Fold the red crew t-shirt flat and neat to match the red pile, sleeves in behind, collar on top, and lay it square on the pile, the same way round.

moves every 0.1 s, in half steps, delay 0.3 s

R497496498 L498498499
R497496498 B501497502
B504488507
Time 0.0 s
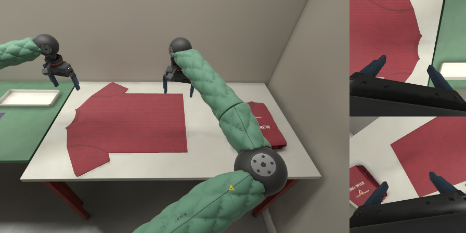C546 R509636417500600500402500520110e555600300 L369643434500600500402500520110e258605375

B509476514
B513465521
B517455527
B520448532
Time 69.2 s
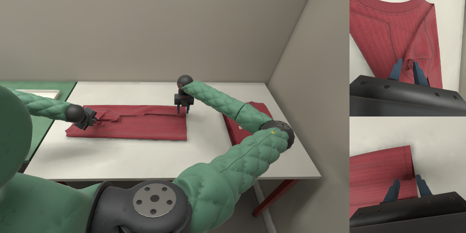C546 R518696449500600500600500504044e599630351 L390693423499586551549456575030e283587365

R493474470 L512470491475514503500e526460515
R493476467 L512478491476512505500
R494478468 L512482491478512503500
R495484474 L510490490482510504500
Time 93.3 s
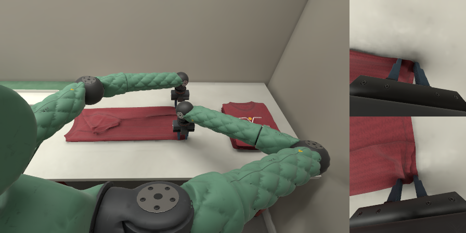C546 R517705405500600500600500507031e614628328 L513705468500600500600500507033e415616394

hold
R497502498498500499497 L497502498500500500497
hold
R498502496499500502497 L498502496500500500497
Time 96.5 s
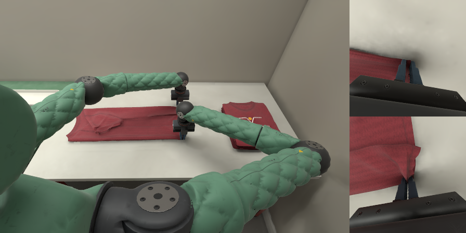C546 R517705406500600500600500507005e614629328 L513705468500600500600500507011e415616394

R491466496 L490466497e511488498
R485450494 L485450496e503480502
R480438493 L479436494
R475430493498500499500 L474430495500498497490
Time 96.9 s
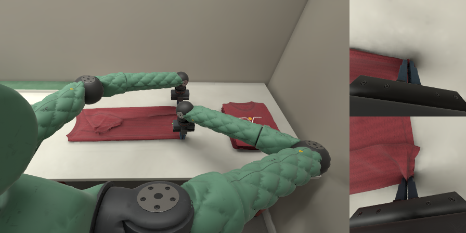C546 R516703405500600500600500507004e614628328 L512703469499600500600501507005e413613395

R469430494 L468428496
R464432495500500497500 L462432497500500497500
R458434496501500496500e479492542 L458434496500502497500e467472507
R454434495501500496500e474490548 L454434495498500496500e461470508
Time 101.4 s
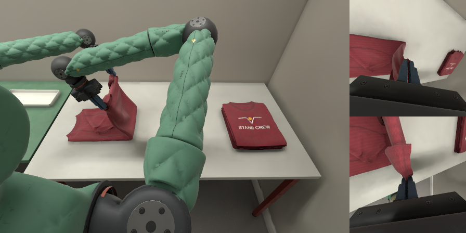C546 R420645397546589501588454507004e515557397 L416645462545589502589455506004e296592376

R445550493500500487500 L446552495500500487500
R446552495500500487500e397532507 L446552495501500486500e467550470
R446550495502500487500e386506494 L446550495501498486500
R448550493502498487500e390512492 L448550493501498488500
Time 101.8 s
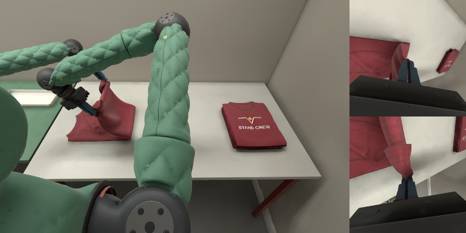C546 R409654396553585502585447506004e495561400 L405654461553585502585447506004e286602368

R448550493501498488500e401536495 L449550491501500488500
R449554494501500488500 L449554494501500486500
R454554495501500488500 L454554495500500487500
R454556495501500488500 L452556497501500488500
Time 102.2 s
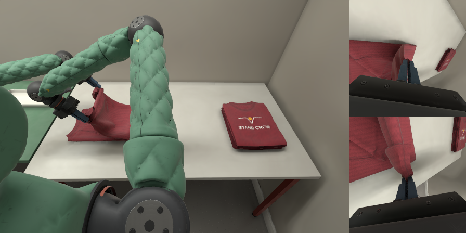C546 R397666395561579502579439507004e473563398 L393666460561579502579439507004e278610360

R452556494501500488500 L454556495501500488500e490548477
R452558494501500488500 L452556494501500488500e491546478
R455558493500500490500e428586489 L455556493501500488500e496548482
R462554494502500491500e441586488 L462554494500500490500e501548486
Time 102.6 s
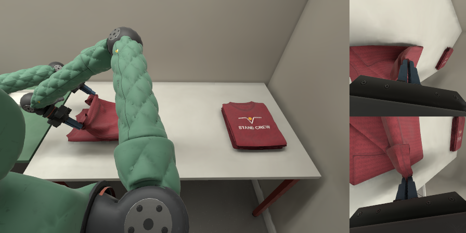C546 R385679395569572502572431506004e456574396 L381679459569572502572431506004e274619353

R471550495500498493500 L468550496500498490500e503542490
R478544496500498493500 L478544496500500493500
R484536498501500496500 L484536498501500496500
R488526496501500496500 L491524498
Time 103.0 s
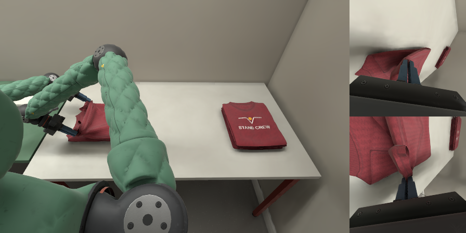C546 R377690394574567502567426506004e444588394 L373690458574567502567426506004e271627348

R495520496 L494518498501500498500
R498508496 L498508499
hold
L502496497
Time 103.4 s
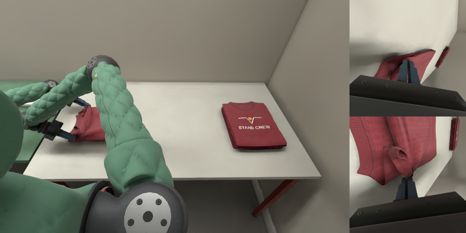C546 R374698394577564502564423506004e439594392 L369698458576565503565424506004e272631347

hold
hold
hold
R504498498 L504496498
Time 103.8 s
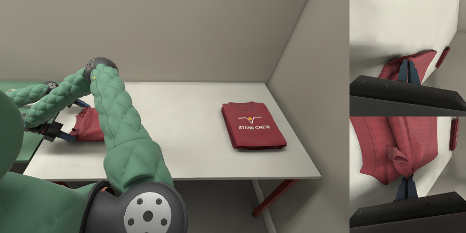C546 R373699394576564503564424506004e438594392 L369699458576565503565424506004e271631347

R506498499 L506496499
hold
hold
hold
R500498500500500500526 L501498498500500500526
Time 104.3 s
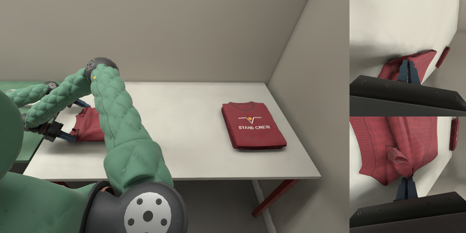C546 R374699394576564503564424506004e439594392 L370699458576565503565424506004e272632347

R499500504 L503500500
L503500500
R500498500 L500498500
R491496496 L490494497
R479494494 L476492495
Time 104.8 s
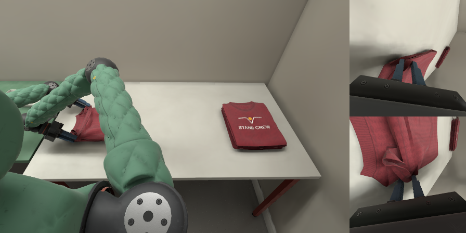C546 R374699395576564503564424506030e438594392 L370699458576565503564424506030e272632347

R464492495500500503500 L462492494e496500495
R453490499501500506500e472538487 L455490493499500504500e495492496
R452478501500500513500e494540498 L453478492499500514500e493476500
R463468502499500522500e515518506 L460466493499500524500
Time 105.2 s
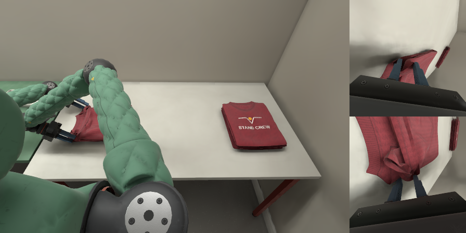C546 R369699394576565502565424506030e435595390 L365699458576565503564424506030e270631345

R479464502499500527500e528498513 L478460496499500527500
R490466500501500528500e534490515 L490466497499500527500e506484515
R498474499499500527500e538492516 L497474498499500527500e510472523
R500474500499500527500 L500474497498500529500
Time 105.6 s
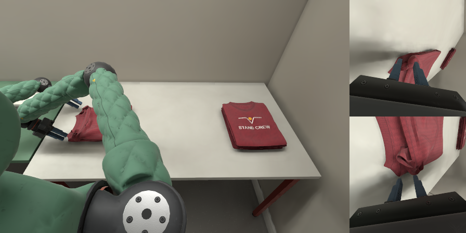C546 R360693395567575502574433506030e439597392 L357693457567575502574433506030e267623344

R503478500499500527500 L504474498499500527500
R507480500498500526500 L508478496499500527500
R512482501499500524500 L512482494499500524500
R514484501499500522500 L518484493499500522500
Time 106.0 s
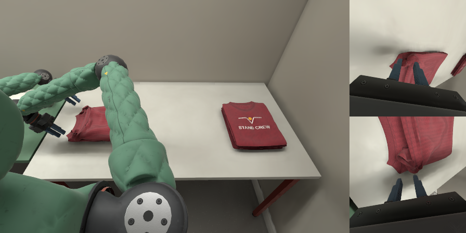C546 R360689395551586502586449506030e450592396 L356689457551586502586449507030e268615347

R514490501500500517500 L516490495500500517500
R513494500499500512500 L512492497500500513500
R506496499500500507500 L507496498500500507500
R501496498
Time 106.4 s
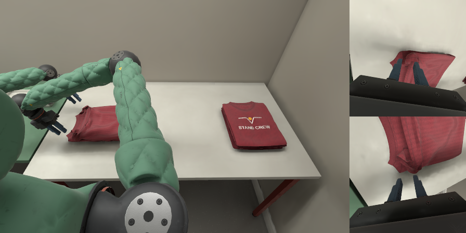C546 R363686396536593502593464507030e461591400 L359686456536593502593464507030e270610351

L502496497
hold
hold
hold
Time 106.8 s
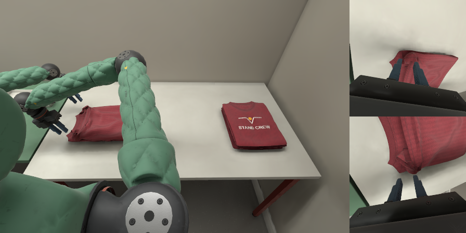C546 R363686396534594501594466507030e464591400 L359686456534594501594466507030e271610352

hold
L504496498
hold
hold
hold
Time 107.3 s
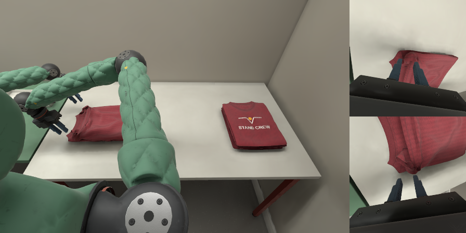C546 R363686396534594501594466507030e464591400 L360686456534594501594466507030e271610352

R515496504500500500470 L515494494500500500470
R528496509500500497500 L528494489e514502515
R541496516 L542494484501500498500e515506516
R548496516 L550494483500500497500e517510518
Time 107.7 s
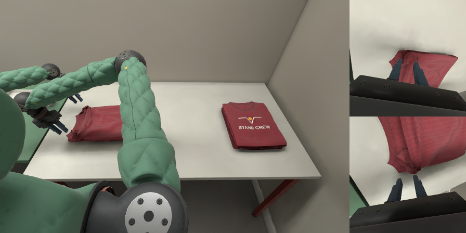C546 R365686397534594501594466507022e465591401 L362686455534594501594466507027e271610352

R550496517501500498500 L553496483500500497500e518514519
R549496515501500496500 L551496486500500497500e522510524
R547496511 L548496486e518508519
R544498505500502497500 L543498490501500496500e520512520
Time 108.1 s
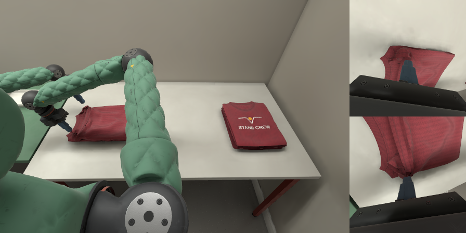C546 R374686401536593502593464507000e472589402 L372685453536593501593464507000e273610354

R543502503501500496500 L543504493501500496500
R543512500499500494500 L544512495499500494500
R540518500499500494500 L541518499499500494500
R534524498499500494500 L534522501502500494500
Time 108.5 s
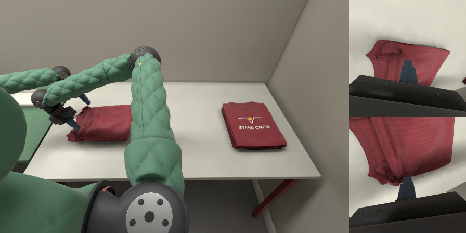C546 R382686402538592502592462507000e479588403 L379686451538592502592462507000e276610357

R526528499501500496500 L524526501501500496500
R514528498 L513528500
R507528498501500498500 L508528499501500498500
R504530498 L505528496e514518511
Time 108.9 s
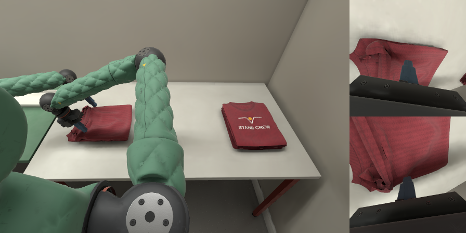C546 R389691403541591501591459507000e482590404 L386691451542591501591459507000e279615360

R497526498 L498524496
R490516497 L491516498
R478510496 L477512498
R467508497 L465508496
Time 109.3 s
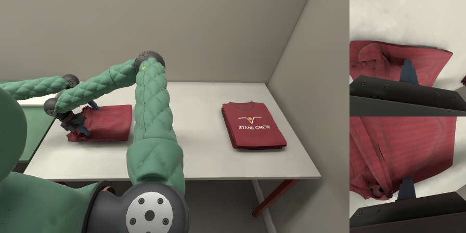C546 R389698402542591501590458507000e481594404 L387698452542591502590458507000e280617360

R462506497 L461504495
R460504497 L460504497
R461502495 L462502497
R460502497 L460502497e495504494
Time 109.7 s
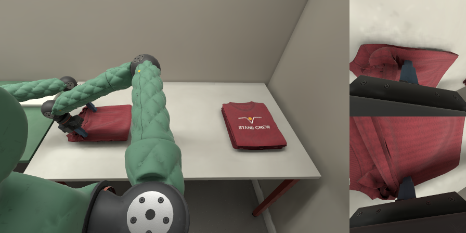C546 R383700402542591501590458507000e474596403 L380700451542591502590458507000e277618357

R461502495 L460502497
R460502497 L460500497
R461502495 L461502495
R462500497 L462500497
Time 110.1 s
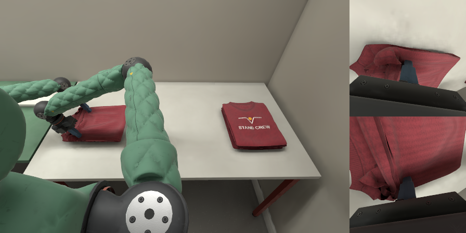C546 R373702402542591501590458507000e467599401 L371702451542591502590458507000e273618353

R464500498 L464500498
R467500497 L467500497
R468498496 L467498497e496502495
R470494497 L468494496
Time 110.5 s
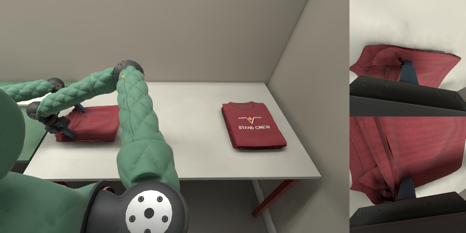C546 R366702402542591501590458507000e459601399 L363702451542591502590458507000e270618349

R477490498500500503500 L475490496500500503500
R482486497 L484486498499500504500
R491478498500500507500 L493478500500500507500
R496468499500500510500 L496468499500500510500
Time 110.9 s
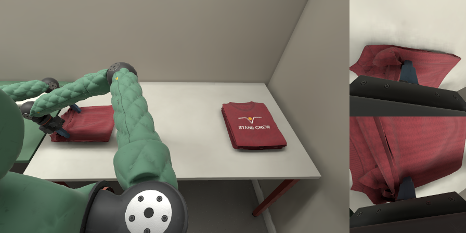C546 R359702401542591501591458507000e453602398 L356701450542591502591458507000e268617346

R500464500500500513500 L498464496500500513500
R498464496499500514500 L500462497499500514500
R502466497501500516500 L504466498499500514500
R508470499500500517500 L508468499500500517500e518480526
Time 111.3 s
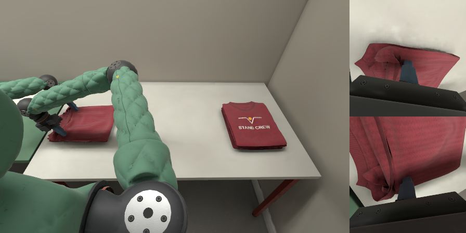C546 R358697401536593501593464507000e456599399 L355697450536593502593464507000e267614347

R513472500500500517500 L514470498500500517500e523478532
R518472499498500516500 L518472499500500517500
R520476497499500514500 L518476499499500514500
R514482498500500510500 L514482498499500512500
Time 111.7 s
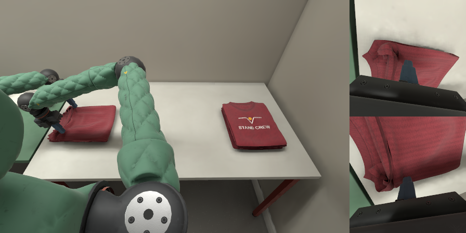C546 R358691401525597501597475507000e465596401 L356690450525597501596475507000e269608350

R507490498501500506500 L508488499
hold
L500496497
hold
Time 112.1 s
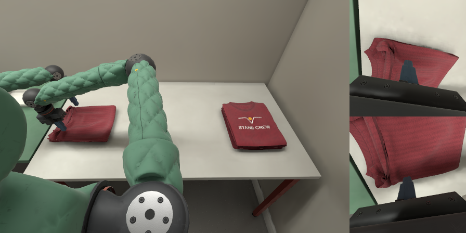C546 R361687401517598501598483507000e472595402 L359687451517598501598483507000e272606353

R504496498
hold
R504496498
R504496498
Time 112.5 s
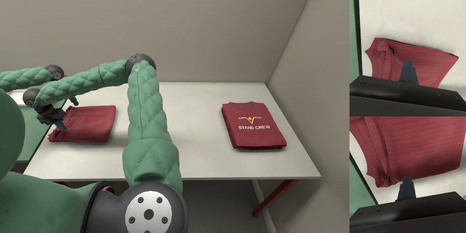C546 R361687401517598501598483507000e473595402 L359687450518598500598483507000e272606353

hold
hold
R500498500499500502500 L501498498500500503500
R500498500499500504500 L501498498501500506500
R499502502500500510500 L501500498500500510500
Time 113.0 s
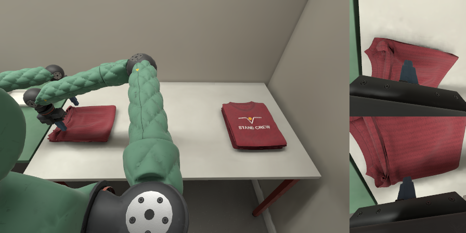C546 R362687401517598501598483507000e473595403 L359687450517598500598483507000e272606353

R497506500500500513500 L498504499499500512500
R494512501499500514500 L497512498499500514500
R494516501500500517500 L497518498500500517500
R494520501500500517500 L497522498500502517500
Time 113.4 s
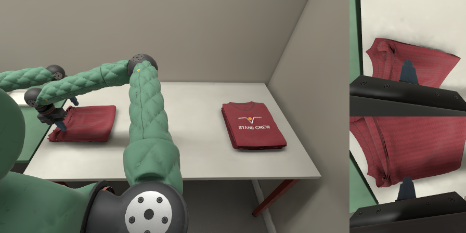C546 R361688402513599500599487507000e476597403 L359688451513599500599487507000e273605355

R496524499500500517500 L497524498500500517500
R496528499501500516500 L498528496501500516500
R498532499499500514500 L500530497499500514500e528508529
R500536497500500513500e511540498 L501534498499500512500
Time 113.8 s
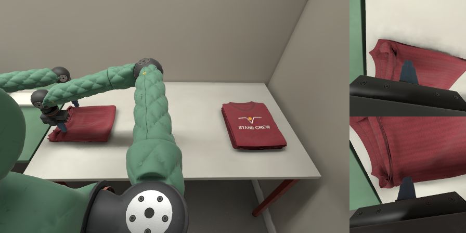C546 R360692403501600500600499507000e481602404 L357692451501600500600499507000e276605358

R501536498500500510500 L501536498500500510500
R501526498500500507500 L502528497501500508500
R502522497499500504500 L502520497
R501508498 L501506498
